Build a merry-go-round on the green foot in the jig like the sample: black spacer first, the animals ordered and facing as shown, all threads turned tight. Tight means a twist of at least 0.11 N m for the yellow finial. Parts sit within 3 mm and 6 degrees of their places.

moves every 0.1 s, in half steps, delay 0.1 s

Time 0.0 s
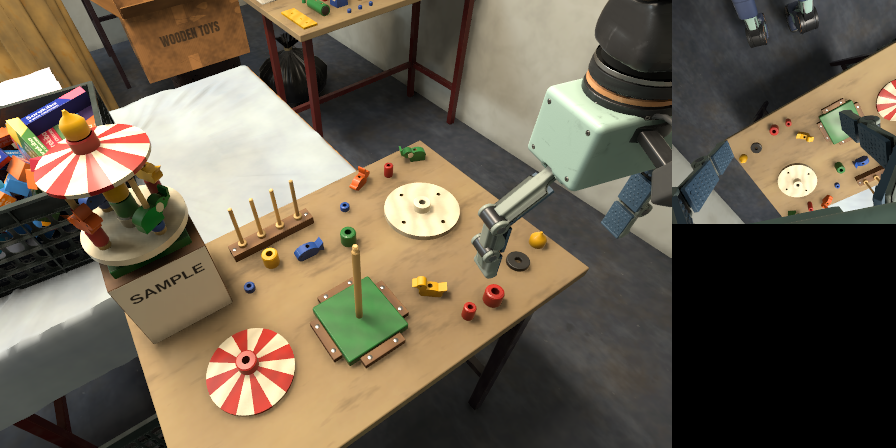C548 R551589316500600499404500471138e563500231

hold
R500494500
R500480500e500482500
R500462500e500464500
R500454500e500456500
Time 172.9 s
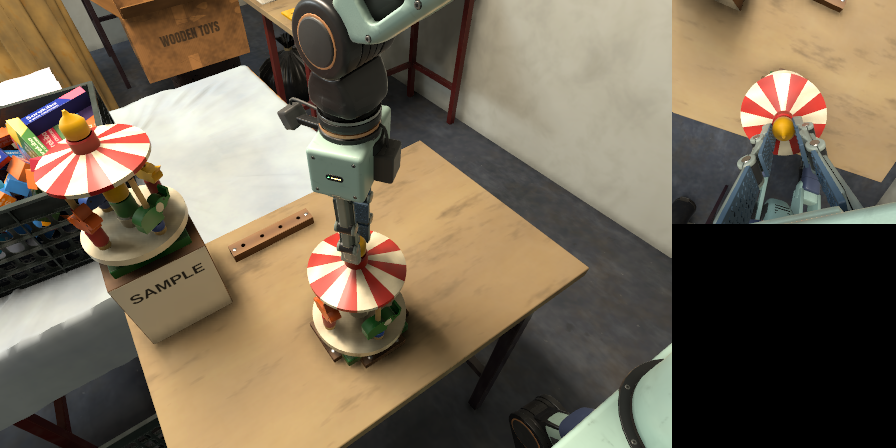C548 R501608338501600500537500593028e554490288

hold
hold
R500500500500496500500
R500500500500484500500
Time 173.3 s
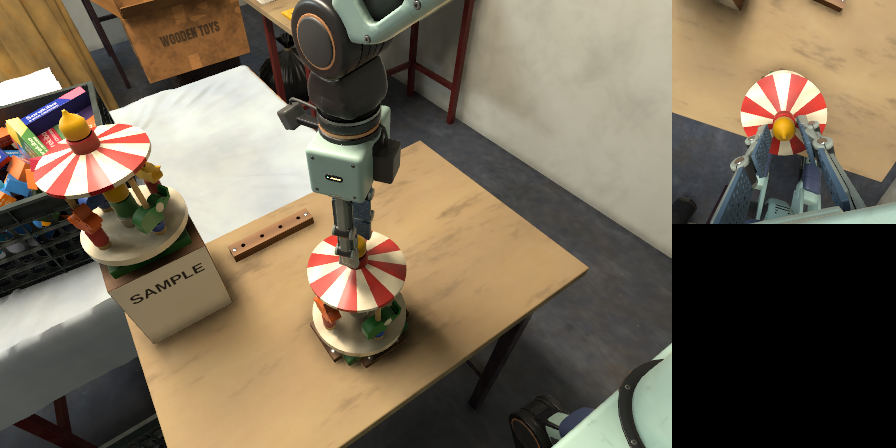C548 R500608338501600500537500593040e554490288

R500500500500468500500
R500500500500446500500
R500500500500426500500
R501500502500410500500
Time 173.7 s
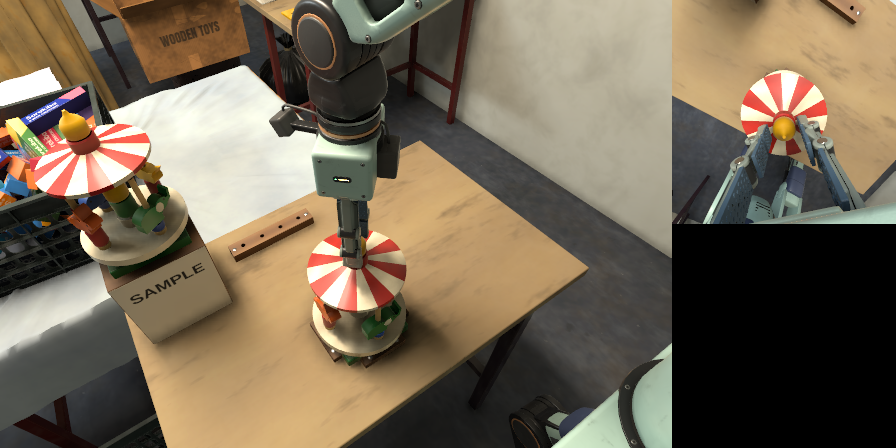C548 R500608338501600500508500600040e555490288

R499500503500402500500
R499500503500402500500
R498500501500398500500
R500500500500398500500
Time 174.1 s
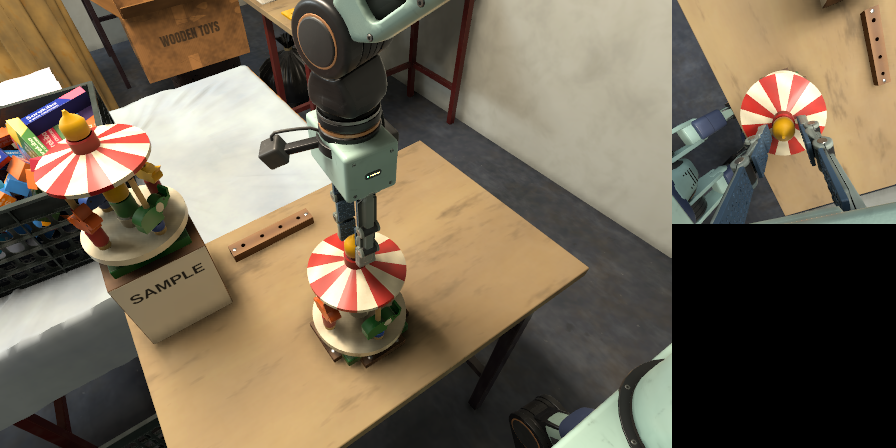C548 R500608339501600500439501580040e556490290

R500500500500398500500
R500500500500400500500
R498498501500402500500
R498498501500400500500
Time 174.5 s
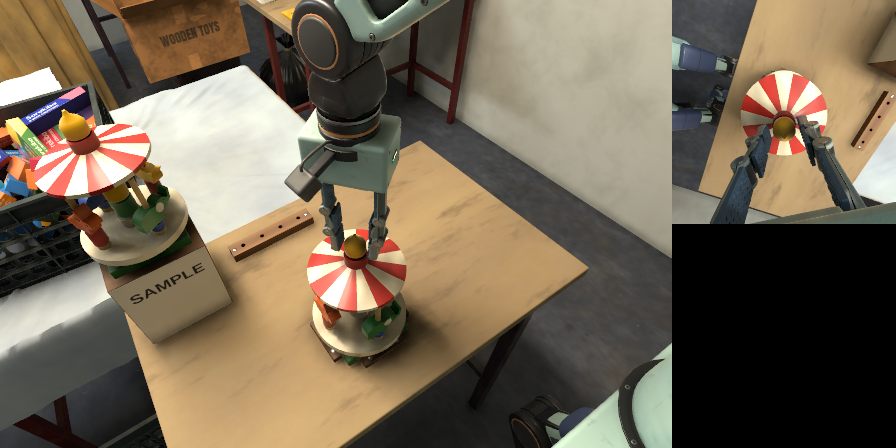C548 R500608339501600500401501516040e557489292

R498500501500400500500
R500502500500398500500
R499500498500400500500
R499500498502398499500
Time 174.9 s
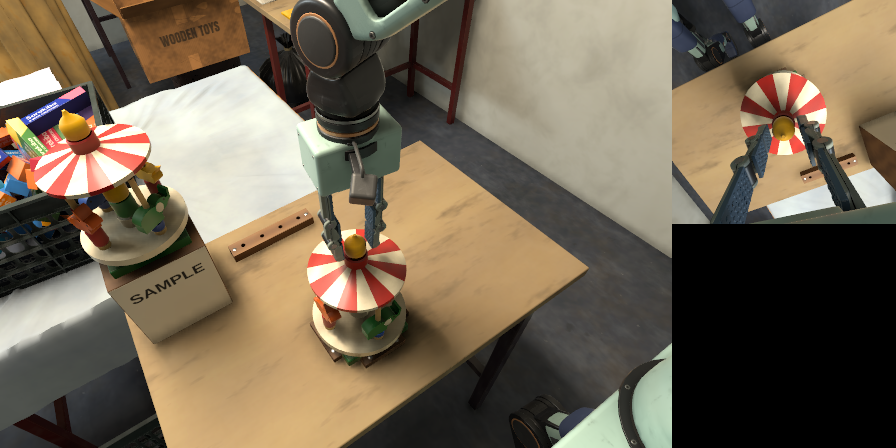C548 R500608339500600499417500444040e558489293

R500500500502398499500
R500500500499398498500
R500500500499398498500
R499500498500400500500
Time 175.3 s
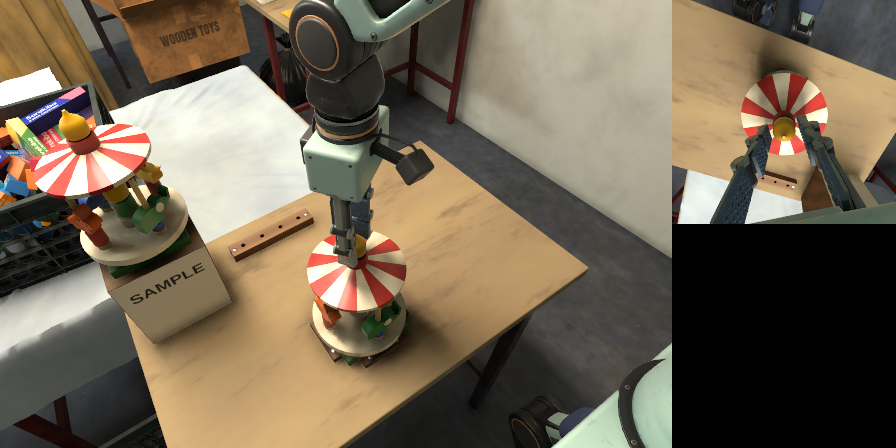C548 R500608339501600500478500402040e559490295

R499500498500400500500
R499500498500400500500
R500500500500398500500
R502500499500406500500
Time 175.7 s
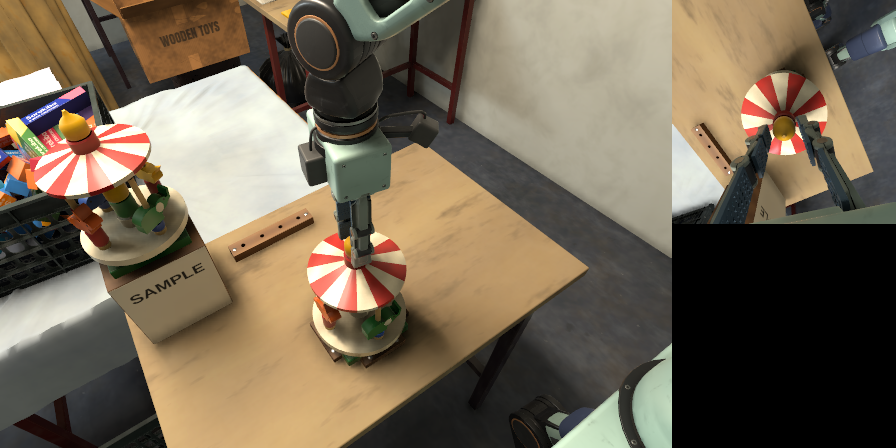C548 R500608338501600500551499414040e560489296

R502500499500416500500
R500500500502436499500
R500500500502458499480
hold
